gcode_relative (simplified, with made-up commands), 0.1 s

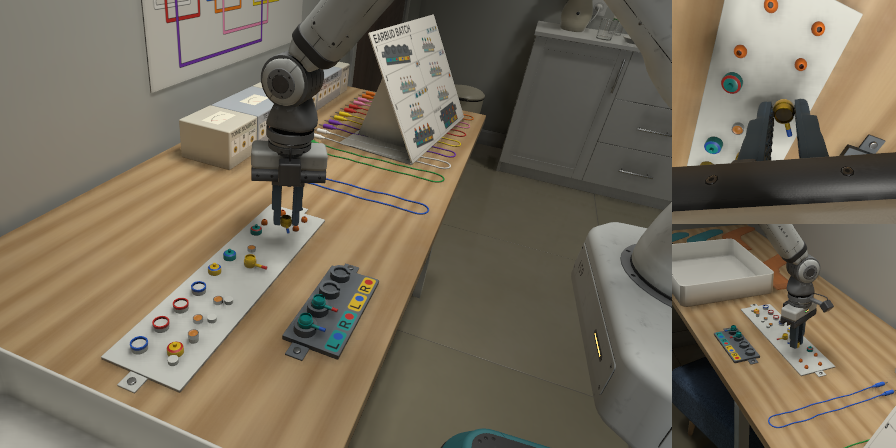R 612 -46 50, 0 0 -100, -92 -39 0, 18. Base. Camera 375 597 464, 20 -83 -52, -95 -29 10

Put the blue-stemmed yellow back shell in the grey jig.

G91 G1 X-15.1 Y14.7 Z1.0 A0.0 B-0.1 C7.9 S15.2
